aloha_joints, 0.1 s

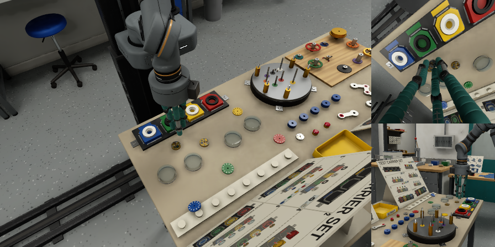R joints 3 17 12 124 -13 51 -45, 483 -105 54, 1 1 -100, -18 98 1, 22. Torso joints 702. Base. Camera 906 -279 616, -58 27 -77, 51 86 -8
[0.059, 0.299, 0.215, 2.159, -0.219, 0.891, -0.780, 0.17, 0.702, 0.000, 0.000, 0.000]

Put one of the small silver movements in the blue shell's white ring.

[0.113, 0.372, 0.176, 2.197, -0.226, 0.904, -0.907, 0.14, 0.702, 0.000, 0.000, 0.000]
